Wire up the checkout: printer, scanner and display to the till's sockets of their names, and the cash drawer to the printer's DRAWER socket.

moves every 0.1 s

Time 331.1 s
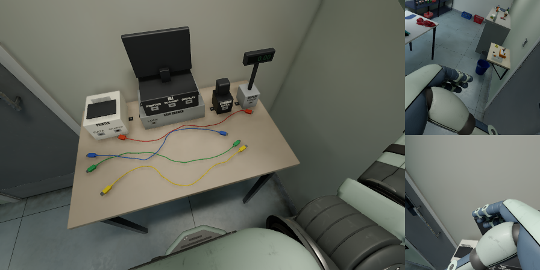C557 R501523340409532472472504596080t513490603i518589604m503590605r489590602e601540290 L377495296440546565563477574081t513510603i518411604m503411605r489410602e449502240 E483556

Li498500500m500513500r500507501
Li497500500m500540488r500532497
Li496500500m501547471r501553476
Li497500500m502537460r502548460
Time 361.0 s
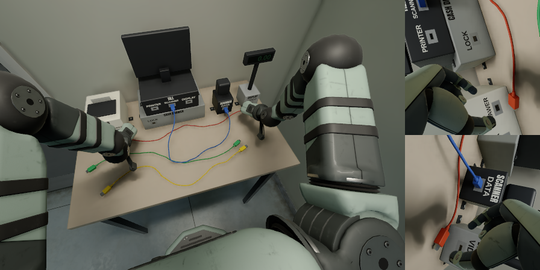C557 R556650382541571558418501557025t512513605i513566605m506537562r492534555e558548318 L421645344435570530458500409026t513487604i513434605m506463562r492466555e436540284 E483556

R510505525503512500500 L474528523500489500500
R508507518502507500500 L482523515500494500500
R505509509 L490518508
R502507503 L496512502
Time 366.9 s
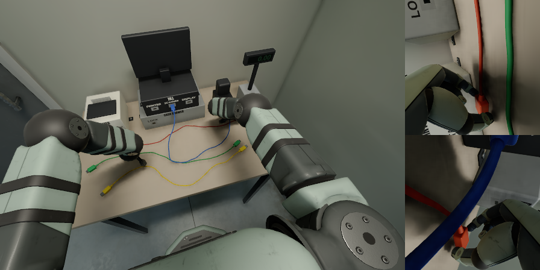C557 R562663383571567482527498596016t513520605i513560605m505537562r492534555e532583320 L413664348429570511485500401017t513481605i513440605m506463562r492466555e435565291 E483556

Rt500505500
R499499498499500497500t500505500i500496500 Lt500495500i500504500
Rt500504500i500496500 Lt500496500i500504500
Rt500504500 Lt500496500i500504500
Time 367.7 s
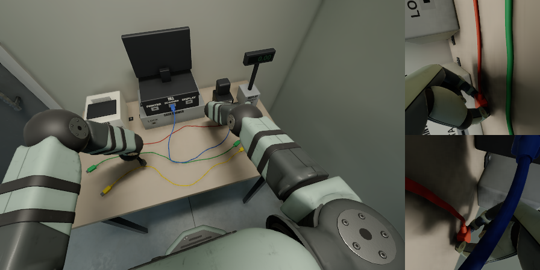C557 R562663383575564480527498596005t513528604i514554605m505537561r492534554e528590318 L413663348429570511485500401006t513473604i515446605m506463560r492466554e435565291 E483556

Rm500500497 Li506533481m500500497
Rt505535481i506465480m500500497r500500498 Li505535480m500500497r500500498
R500499497r500500498 Lr500500498
Rm500500497r500500498 L501499499m500500497r500500498
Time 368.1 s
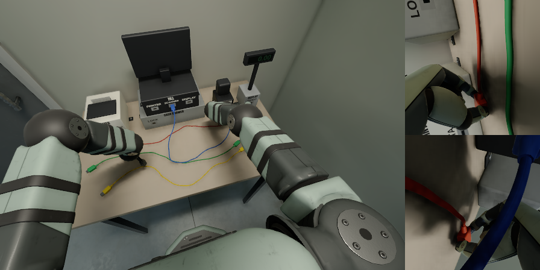C557 R562663383575564480527498596005t513528604i513554605m506537558r492534551e528590318 L413664348429570511485500401005t512472604i513446605m506463557r492466551e435565291 E483556

R500498497
Rm500500498r500500498 Lm500500498r500500498
Rm500500498 Lm500500498
hold
R501495496t504531485i506470485m500500498r500501498 L500497498t504471485i505530485m500499498r500499498
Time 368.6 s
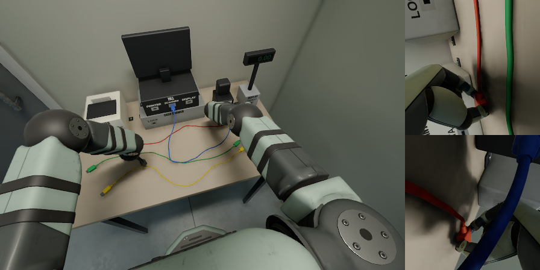C557 R562663383575564480527498596005t513528604i513554605m506537555r492534549e528590318 L413664348429570511485500401005t513472604i513446605m506463554r492466549e436565291 E483556

R502489493t503527488i504474488m500501498 L500493496t504474488i505527488
R503483491500497501500t503524490i504476490 L502487493t504477490i504524490
R503481490500492502500t503522491i504478491r500501499 L504481491t504478491i504523491r500499499
R503482490498486505500t502521492i502479492 L509474490500501500500t503480492i504521492
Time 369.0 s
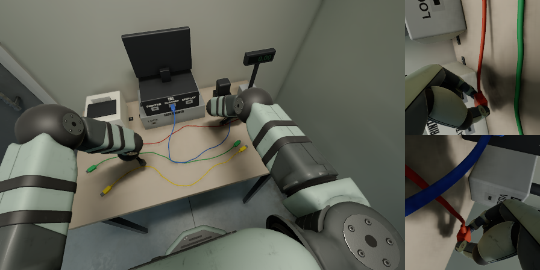C557 R563657380575564484522499598006t513527604i514554605m506538553r492535547e533577321 L414659346429570511485500401006t514472604i513446605m506462553r492465547e436561290 E483556

R502487491497481508500t502520492i502480492r500501499 L515469491500503501500t502481492r500499499e503475495
R502490493496477511500t502519493 L523467495500506500500t501482493i504520493e504472493
R502493494496475511500i504481493 L530466498500510500500
R502493494496474511500 L534466501500513500500t501483494i500519493
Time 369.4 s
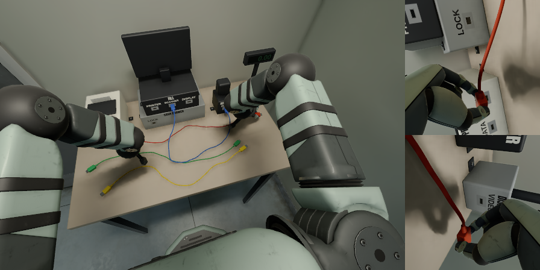C557 R563653379568574503490504599006t513527604i513554605m506538553r492536546e548556321 L423645344430569517476500403006t513472604i516446606m506462553r492464547e438548287 E483556

R502494494496474511500i503482493 L536469503500516500500
R503493495496474511500e548477487 L536471504500519500500
R503494495497474510500t502518494e545484486 L535472504500521500500t503482494
R502494496498474508500i503482494e539492487 L534474505500521500500i503518493
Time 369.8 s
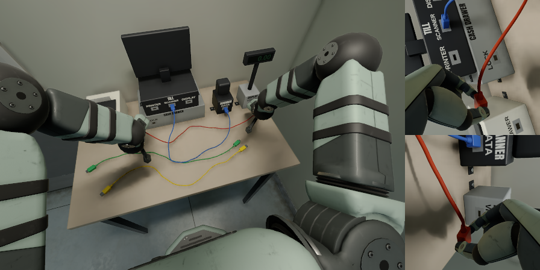C557 R564652378553582520458506591006t513527604i513554605m506538553r492536546e566546316 L436635346435569532455500411006t512473604i513446605m506462553r492464546e440535282 E483556

R502494497499474507500 L534477505500521499500
R502495497500473506500 L534481505500521499500t503483494
R503495498502473504500 L535484505500521499500
R504496499504473502500 L537489506500521500500
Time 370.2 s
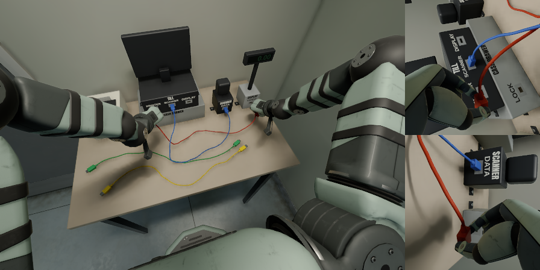C557 R565650377533587537424501565006t513527604i513554605m506538553r492536546e579546311 L453625350450570552428500431007t514474604i513446605m506462553r492464546e440528277 E483556

R505497500505473501500 L539493507500521500500e498502502
R504499500506473500500 L541497507501521500500
R503500502507473499500 L543501507501520499500
R502500503508473499500 L544505508500518499500
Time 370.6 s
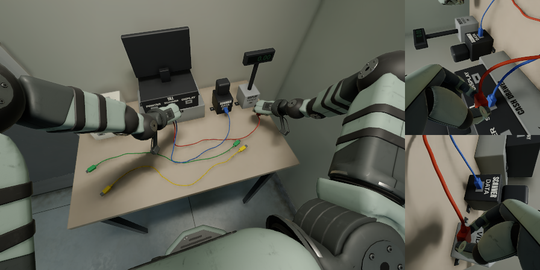C557 R566650378517584552406497535006t513527604i513554605m506538553r492536546e584552310 L469624353466569564412500452007t514474604i513446605m506462553r492464546e441530279 E483556

R502501504508473499500 L543506510500515500500
R502501504508474499500 L540507511500512500500e511520513
R501501504507475499500 L534508512500508500500t501482493i503517494e503524513
R500501505506478499500 L522508514500504499500
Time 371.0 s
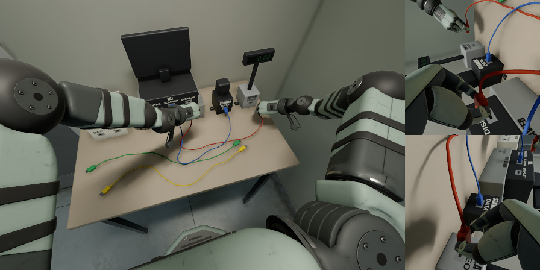C557 R566650381493576564400498492006t513527604i513554605m506538553r492536546e587563311 L489627358480569569404500472007t514474604i513446605m506462553r492464546e445538284 E483556

R498502507505482499500 L510507516500502499500
R498502509504489499500 L502505515
R497503510502495500500 L498504512
R497502508 L497502507
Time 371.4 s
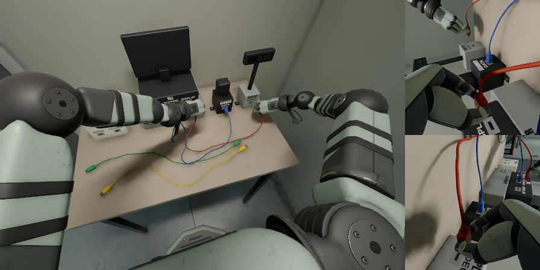C557 R565652385482573566403500474006t513527604i513554605m506538553r492536546e587574312 L492629365482570569403500474007t513474604i513446605m506462553r492464546e446543286 E483556

R498500503
hold
hold
hold
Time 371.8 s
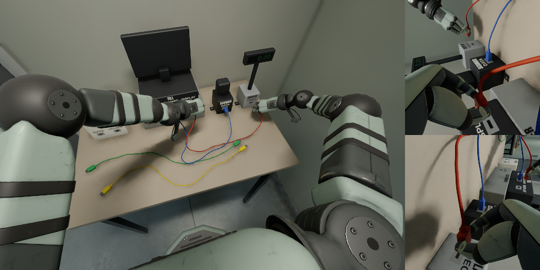C557 R565652386482573566403500474006t513527604i513554605m506538553r492536546e587577312 L491630366482570569403500474007t513474604i513446605m506462553r492464546e446544287 E483556

hold
R498499498t501517494
R496499499 L498499499
hold
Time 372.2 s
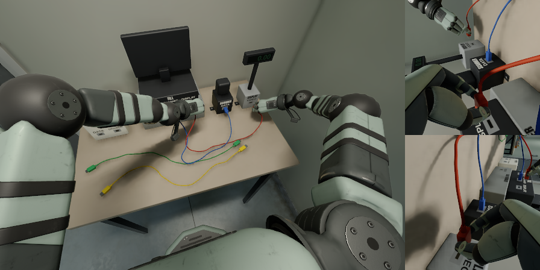C557 R565652386482573566403500474006t513527604i513554605m506538553r492536546e587577312 L491630366482570569403500474007t513474604i513446605m506462553r492464546e446544287 E483556

hold
hold
R498500501500500499500 L498501502
R497502505 L496503506
R496504507499500499500 L495505507500500501500t500482494
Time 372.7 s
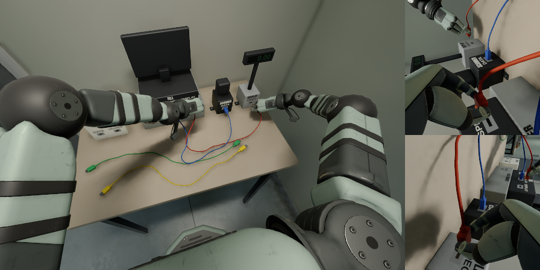C557 R564653388482573566403500474006t513527604i513554605m506538553r492536546e586579313 L490630367482570569403500474007t513473604i513446605m506462553r492464546e446545287 E483556

R497505506 L495506507
R498504505 L496505505
R498503504500500500500 L496503505501500500500
R498501503 L497501504
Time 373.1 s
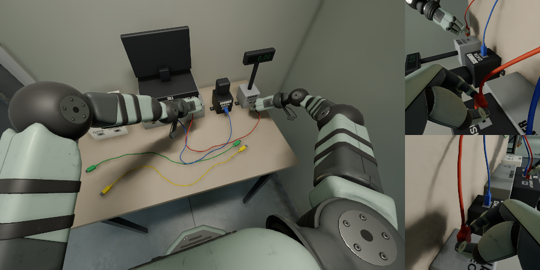C557 R563655391483574565403500474006t513527604i513554605m506538553r492536546e584586312 L489633370481569569403499474007t511474604i513446605m506462553r492464546e446549288 E483556

R498499501 L498500503
R498498499
R498498498500500500500 Lt504482494
hold
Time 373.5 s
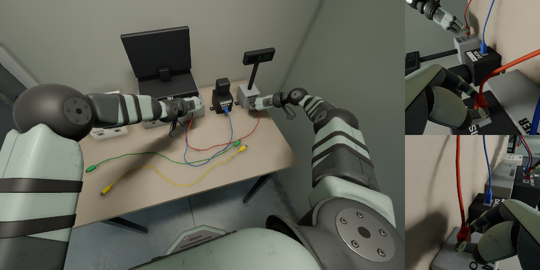C557 R563656392483574565403500474006t513527604i513554605m506538553r492536546e584589312 L488633372481569570403500474007t511474604i513446605m506462553r492464546e446550289 E483556

L499499499
hold
hold
hold
hold
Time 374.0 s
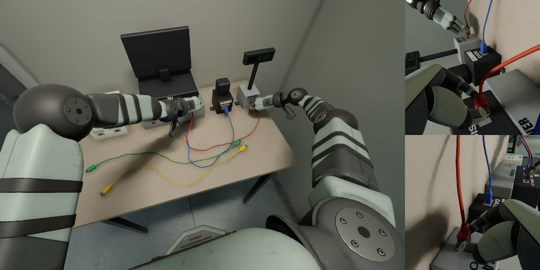C557 R563656392483574565403500474006t513527604i513554605m506538553r492536546e584589312 L488633372481569570403500474007t512474604i513446605m506462553r492464546e446550289 E483556

R499497496
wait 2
R498498497
hold
R497498498
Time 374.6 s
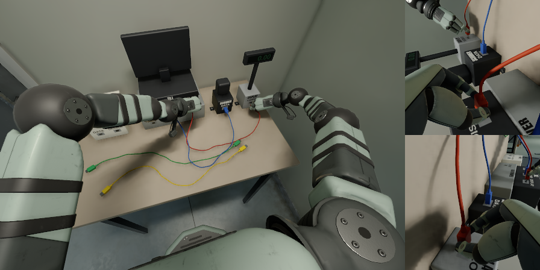C557 R563655392483574565403500474006t513527604i513554605m506538553r492536546e584588312 L488633372481569570403500474007t512474604i513446605m506462553r492464546e446550289 E483556

R497498499 L499500499
R496499499 L498501500
R497499500 L498500501
R498499501 L498499502
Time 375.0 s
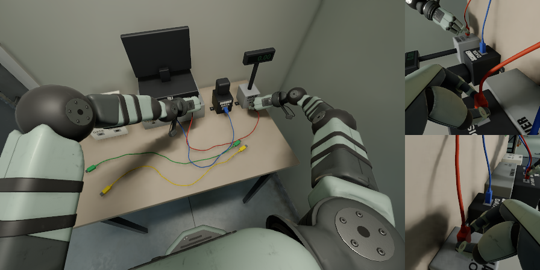C557 R562656393483574565403500474006t513527604i513554605m506538553r492536546e583589312 L488633372481569570403500474007t512474604i513446605m506462553r492464546e446550289 E483556

R498498501 L499499502
R498498500 L498499502
R497497501 L497499502
R497498501 L497499502
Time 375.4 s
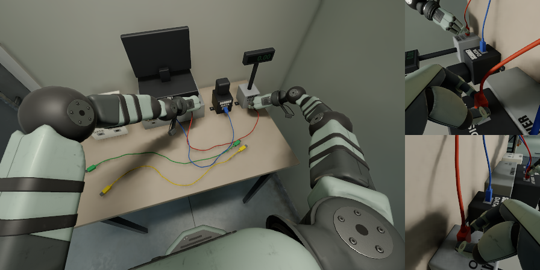C557 R562656395483574564403500474006t513527604i513554605m506538553r492536546e582592312 L488633374481569570403500474007t513474604i513446605m506462553r492464546e446551290 E483556

hold
hold
hold
R497498501500498498500t501526488i505473487r500500501 L497499503498502502500t503473488i505526488r500500501
